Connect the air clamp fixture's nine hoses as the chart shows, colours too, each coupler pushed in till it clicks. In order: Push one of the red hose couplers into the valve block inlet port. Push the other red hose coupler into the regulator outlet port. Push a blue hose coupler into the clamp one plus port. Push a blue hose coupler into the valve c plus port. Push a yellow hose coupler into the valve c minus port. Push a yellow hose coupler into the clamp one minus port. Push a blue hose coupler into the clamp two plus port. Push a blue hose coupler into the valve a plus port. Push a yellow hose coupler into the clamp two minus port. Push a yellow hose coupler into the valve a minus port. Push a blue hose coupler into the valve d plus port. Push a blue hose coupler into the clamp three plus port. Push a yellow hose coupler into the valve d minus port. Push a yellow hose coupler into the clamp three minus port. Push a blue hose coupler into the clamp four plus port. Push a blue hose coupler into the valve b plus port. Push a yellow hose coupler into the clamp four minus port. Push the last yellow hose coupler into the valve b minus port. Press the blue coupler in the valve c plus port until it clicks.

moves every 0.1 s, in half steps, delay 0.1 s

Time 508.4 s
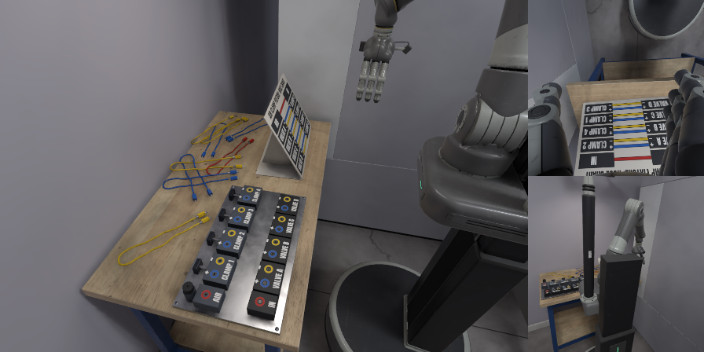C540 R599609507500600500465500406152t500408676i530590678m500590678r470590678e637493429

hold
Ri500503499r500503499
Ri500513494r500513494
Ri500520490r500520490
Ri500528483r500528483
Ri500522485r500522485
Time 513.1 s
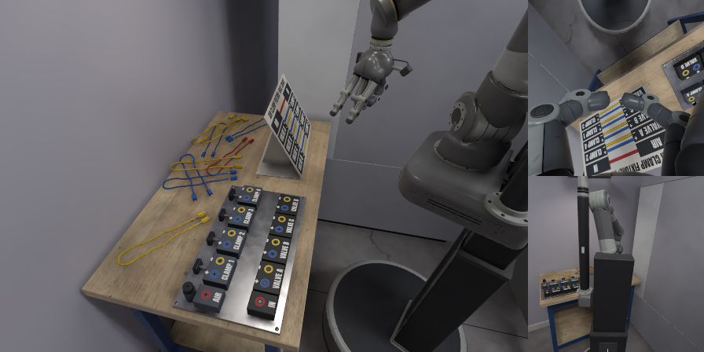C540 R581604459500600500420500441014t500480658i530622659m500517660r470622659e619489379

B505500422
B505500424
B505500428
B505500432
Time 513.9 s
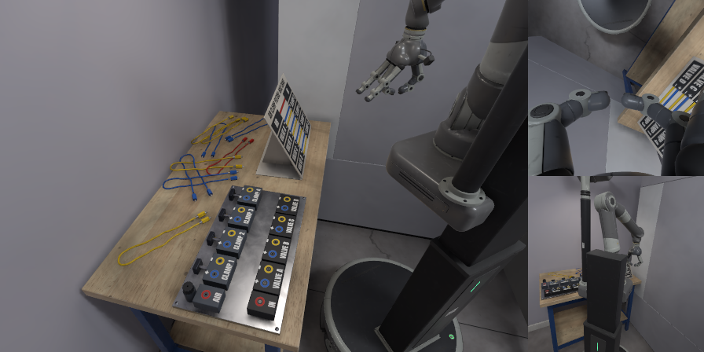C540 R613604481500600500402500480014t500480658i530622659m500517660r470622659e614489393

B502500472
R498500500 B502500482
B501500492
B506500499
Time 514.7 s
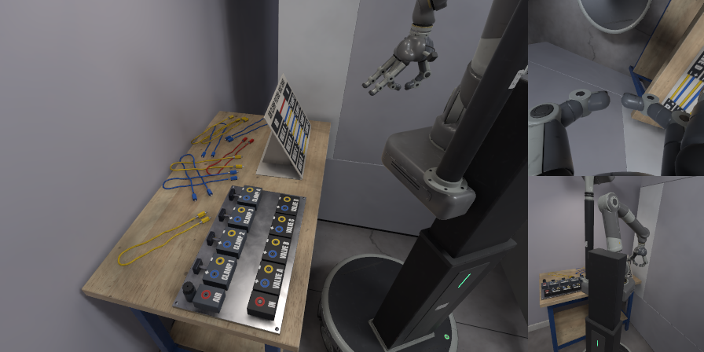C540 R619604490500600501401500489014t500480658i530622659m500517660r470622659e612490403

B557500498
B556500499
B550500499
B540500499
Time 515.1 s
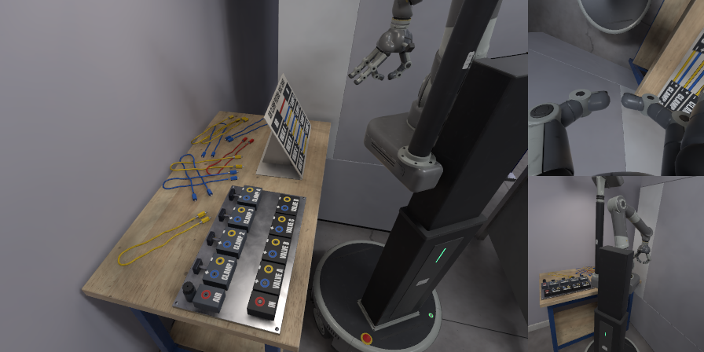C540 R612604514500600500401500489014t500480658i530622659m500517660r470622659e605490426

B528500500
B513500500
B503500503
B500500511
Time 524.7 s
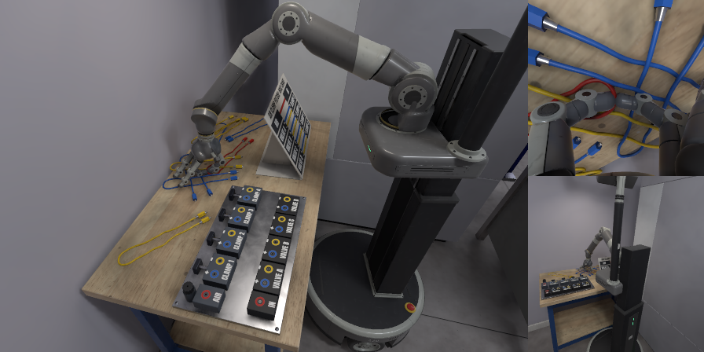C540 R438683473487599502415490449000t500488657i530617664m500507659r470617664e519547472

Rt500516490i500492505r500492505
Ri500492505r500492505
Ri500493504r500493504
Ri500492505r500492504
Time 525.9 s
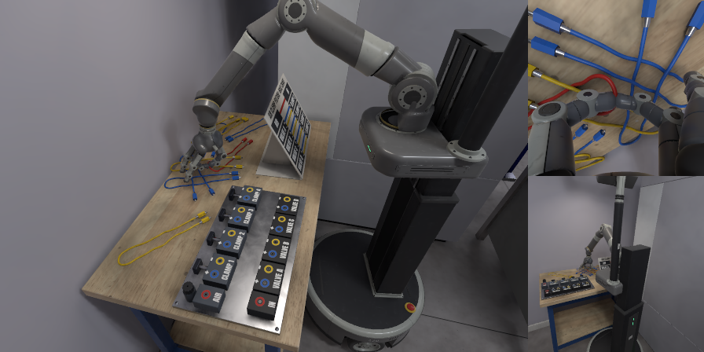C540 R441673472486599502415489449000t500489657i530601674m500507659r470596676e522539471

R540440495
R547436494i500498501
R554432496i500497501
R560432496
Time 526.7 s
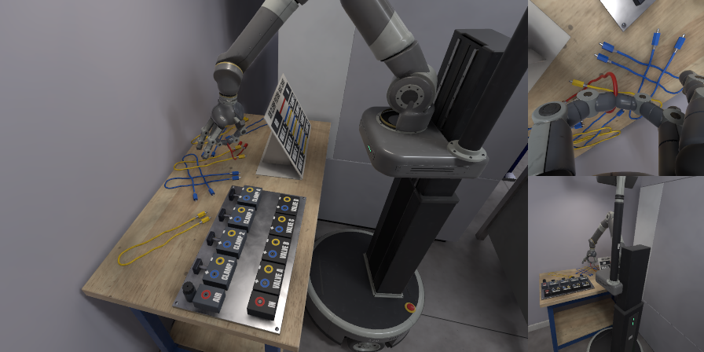C540 R463644471486599502416489447000t500489657i530595676m500507659r470595676e545511470

R527436541496486493500
R521436548496484493500
R518436551496482493500
R516436552496482493500
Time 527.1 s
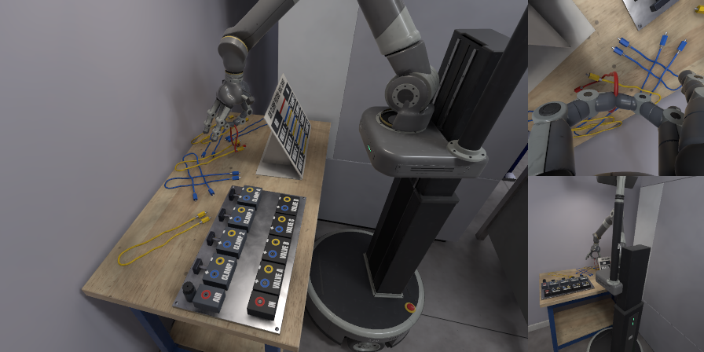C540 R469630480490599498422491438000t500489657i530595676m500507659r470595676e556505474

R515440550497482492500
R509444545498480494500
R505450540499482496500
R502456535499482496500
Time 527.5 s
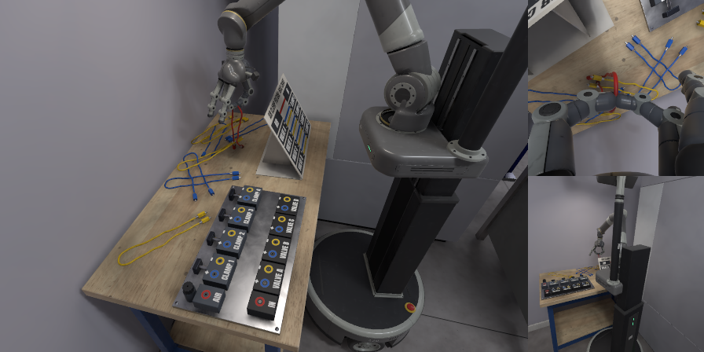C540 R472617490494600495432493427000t500489657i530595676m500507659r470595676e562502477

R500460532499482498500
R498462530500482500500
R498462530500482500500
R497462528499482498500
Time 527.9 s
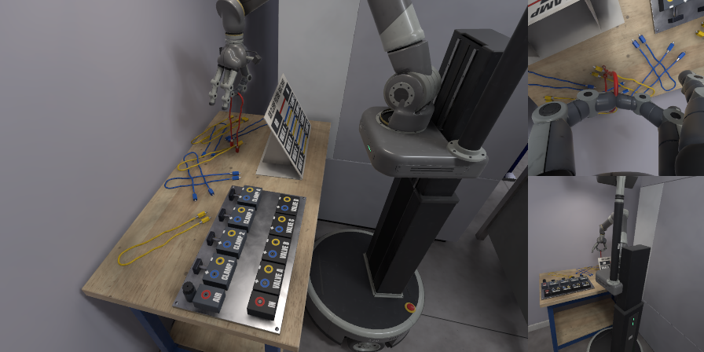C540 R472608497495600494442493419000t500489657i530595676m500507659r470595676e564502479

R497464528499482498500
R498466526500484500500
R500466523500486500500
R498474518502488499500
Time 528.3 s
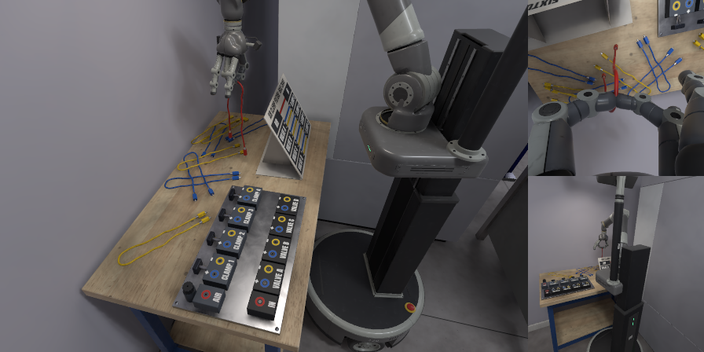C540 R472600503497600493454492412000t500489657i530595676m500507659r470595676e565503481

R498486511502492499500
R499494504
R501496502
hold
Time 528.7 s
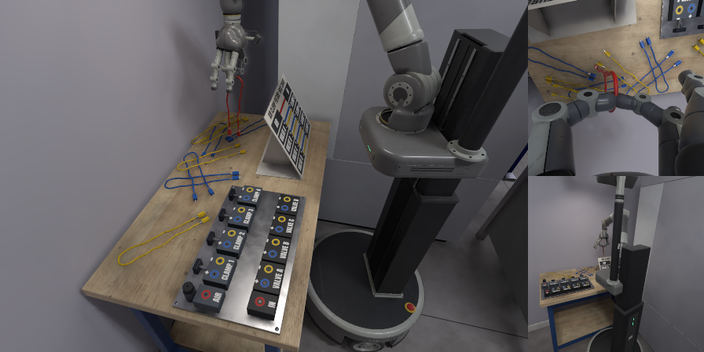C540 R472597505497600494458493409000t500489657i530595676m500507659r470595676e565503481

hold
hold
hold
hold
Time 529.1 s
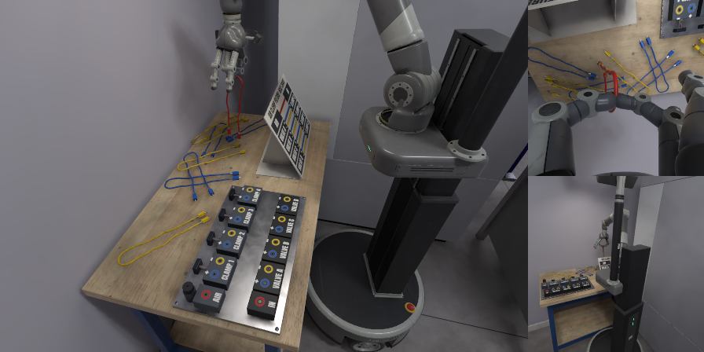C540 R472597505497600494458493409000t500489657i530595676m500507659r470595676e565503481

hold
hold
hold
hold
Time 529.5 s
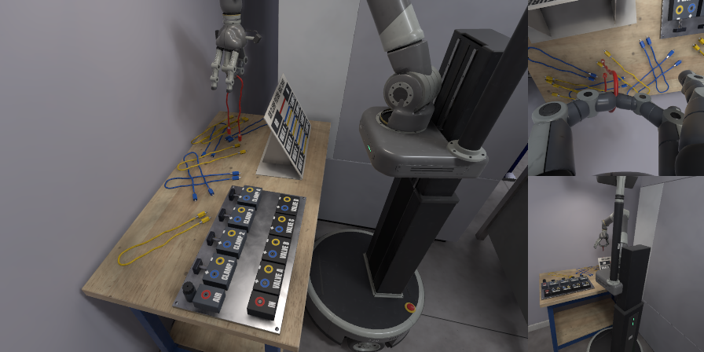C540 R472597505497600494458493409000t500489657i530595676m500507659r470595676e565503481

hold
hold
hold
hold
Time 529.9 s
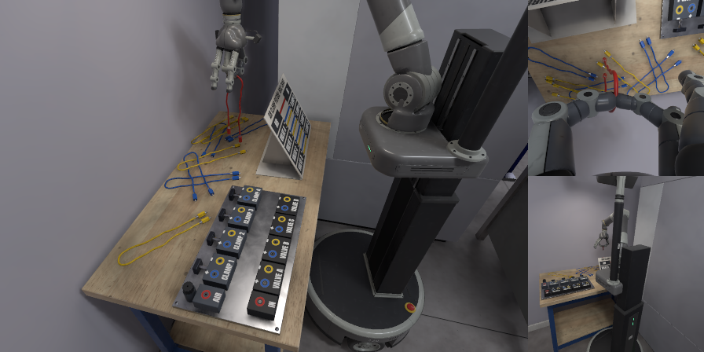C540 R472597505497600494458493409000t500489657i530595676m500507659r470595676e565503481

hold
hold
hold
hold
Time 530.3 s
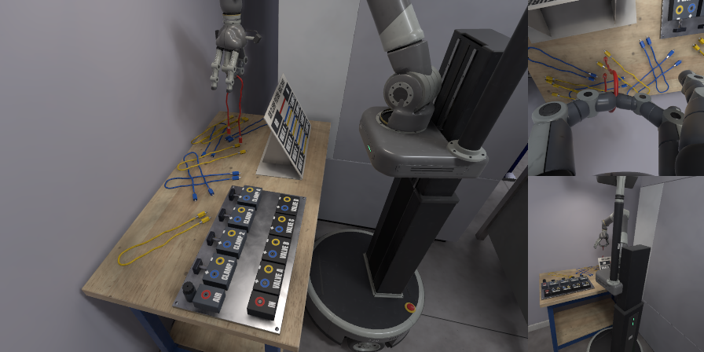C540 R472597505497600494458493409000t500489657i530595676m500507659r470595676e565503481

hold
hold
hold
hold
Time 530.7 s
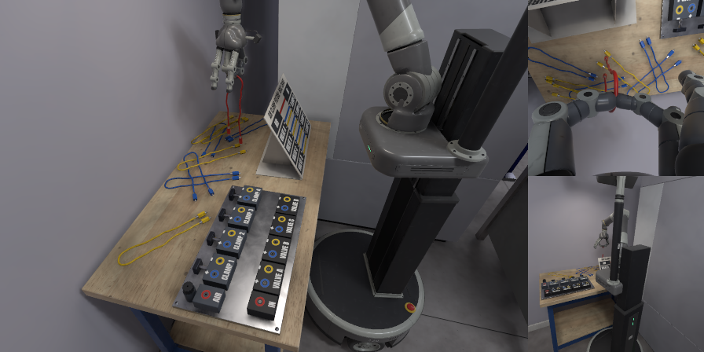C540 R472597505497600494458493409000t500489657i530595676m500507659r470595676e565503481

hold
hold
hold
hold
R491500486501500502500
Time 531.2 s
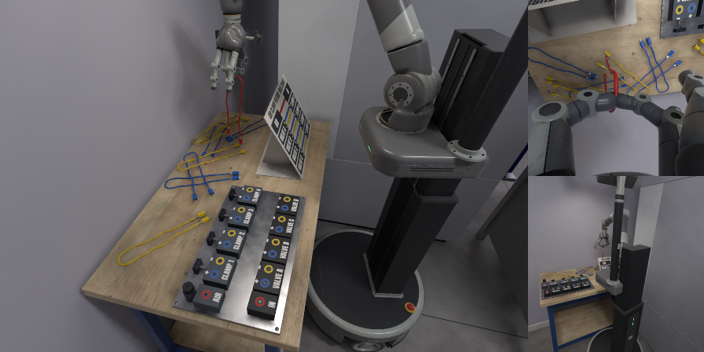C540 R472597505497600494458493409000t500489657i530595676m500507659r470595676e565503481

R481500469501498502500
R470498451501498504500
R462500439501498504500
R456500426501496504500
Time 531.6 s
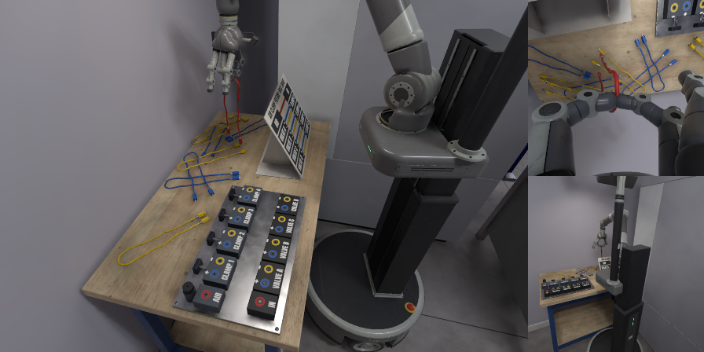C540 R468597499496600494459493409000t500489657i530595676m500507659r470595676e563503479

R448500416502496506500
R443498409503496508500
R445498407503496508500e468512481
R445500409502496506500
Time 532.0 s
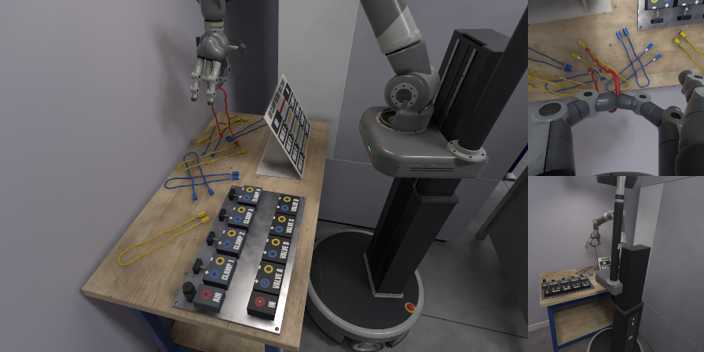C540 R457597481492600495462493408000t500489657i530595676m500507659r470595676e557504474

R444500411502496506500
R443500409503494508500
R445500409501494508500
R448506412501496508500
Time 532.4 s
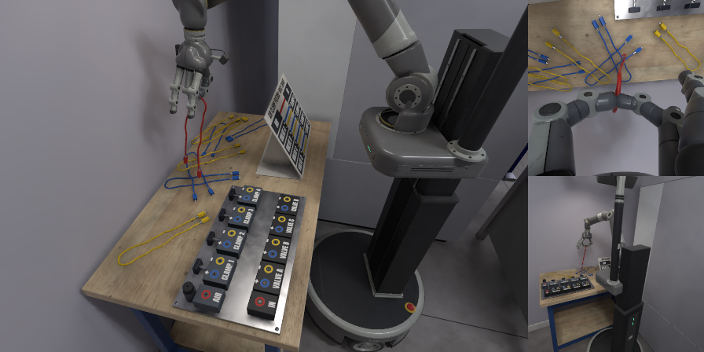C540 R444597461489599497465493406000t500489657i530595676m500507659r470595676e549508469

R452510415499496509500
R456516416498496511500
R461520418496496512500
R466524419496494512500
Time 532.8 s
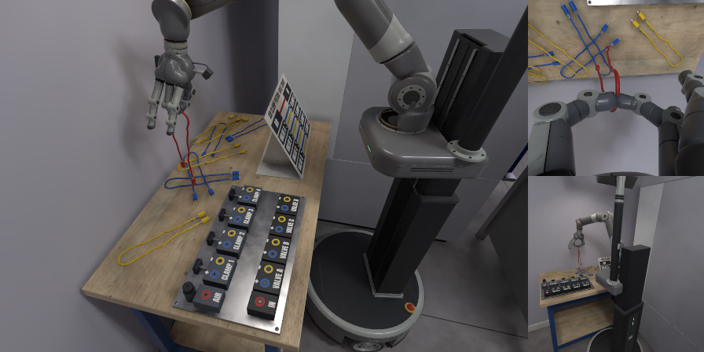C540 R433599441483598496469491406000t500489657i530595676m500507659r470595676e540513462

R468530420494494513500
R469536422492496513500
R471540423492498513500
R473544422491498511500
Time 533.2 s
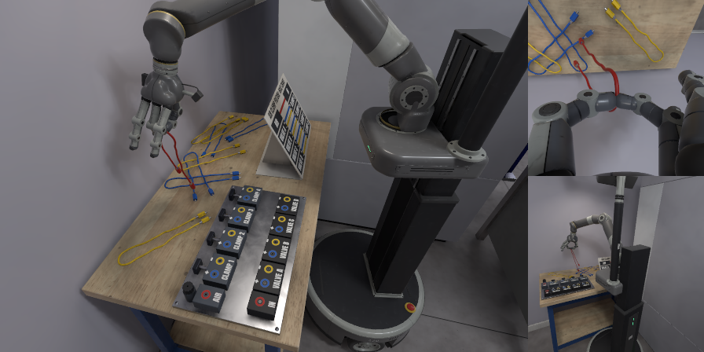C540 R425606423475596491473485405000t500489657i530595676m500507659r470595676e535517457

R476550424491500511500
R477554427489502512500
R479558427489500512500e473530488
R478560429489500512500
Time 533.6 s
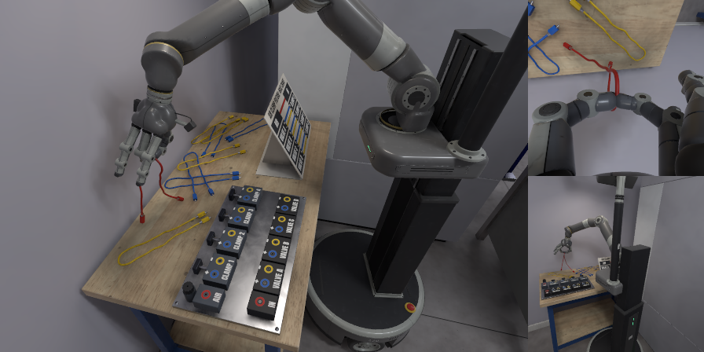C540 R419616406468593485474476406000t500489657i530595676m500507659r470595676e529522452

R478560431489502512500
R479562433491502510500
R482566434491502510500
R481570439491502510500
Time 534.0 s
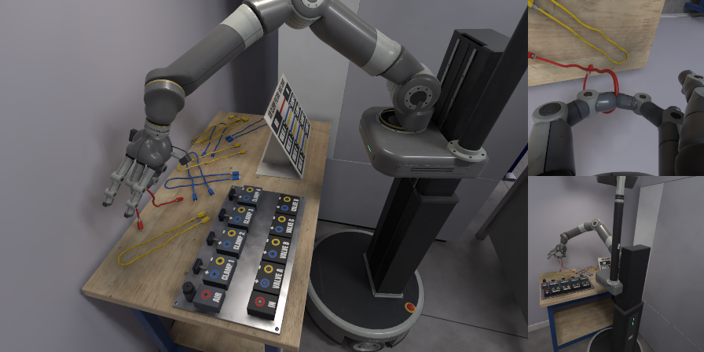C540 R414630389461590479475468409000t500489657i530595676m500507659r470595676e522531447

R480570443491502510500
R481570445491502510500
R484572446491502510500
R486572452493502509500
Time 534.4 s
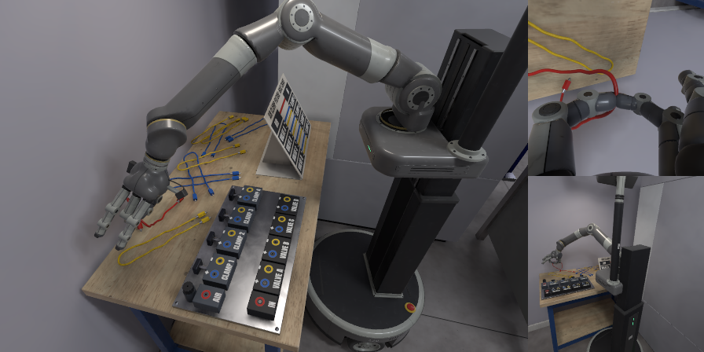C540 R410645376455586474476460411000t500489657i530595676m500507659r470595676e517541439

R487570456494502508500
R486566460494502506500
R488562464494502506500
R488558472494502506500
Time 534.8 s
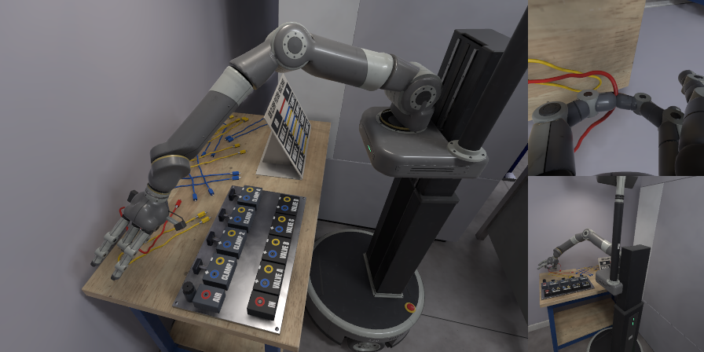C540 R407660365451582470477455414000t500489657i530595676m500507659r470595676e513553430

R492552475495500504500
R493544481495500504500
R493534486
R497524491
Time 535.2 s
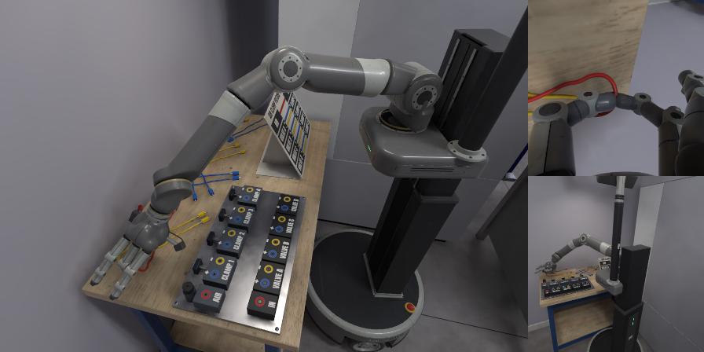C540 R405672358449579468477451416000t500489657i530595676m500507659r470595676e511563425

R497516492499500503500
hold
hold
hold
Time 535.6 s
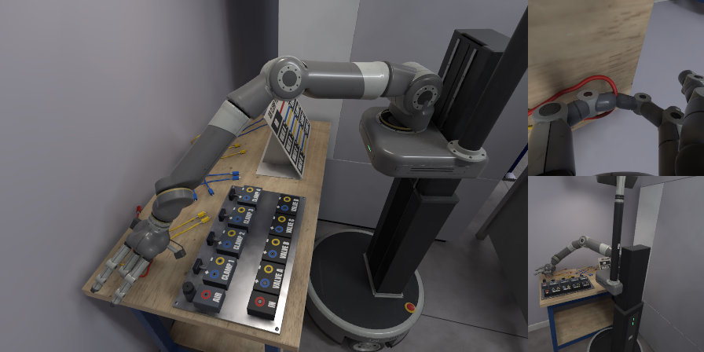C540 R404676357448578467478450416000t500489657i530595676m500507659r470595676e510567423

hold
Rt500513491i500503499m500478484r500503499
Rt500505496i500514492m500490493r500514492
Rt500495500i500523486m500505499r500520489
Rt500492501i500520487m500510501r500525483
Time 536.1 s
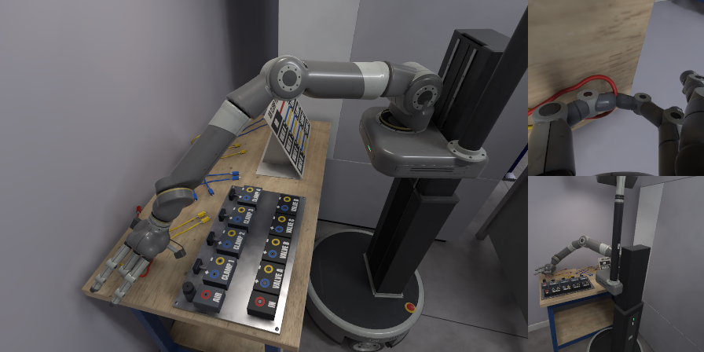C540 R404676357447578467478450416000t500489657i530599675m500507659r470599674e510567424

Rt500491501i500517488m500511501r500515489
Rt500493501i500510492m500508501r500509492
Rt500497500m500503500r500505496
Rm500499500
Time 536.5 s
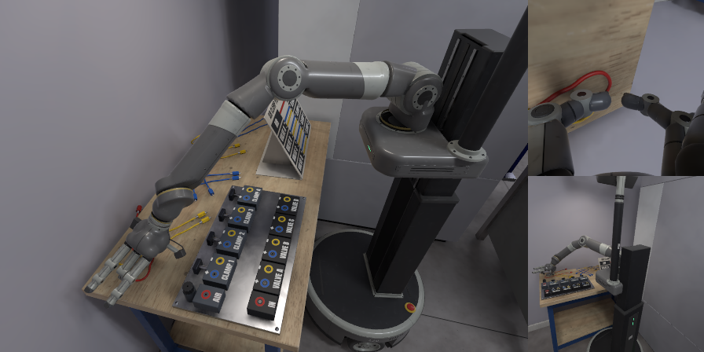C540 R404675357447578467478450416015t500480658i530623659m500518660r470620661e510567424

Rt500501500r500504496
Rr500502498
hold
R500500500
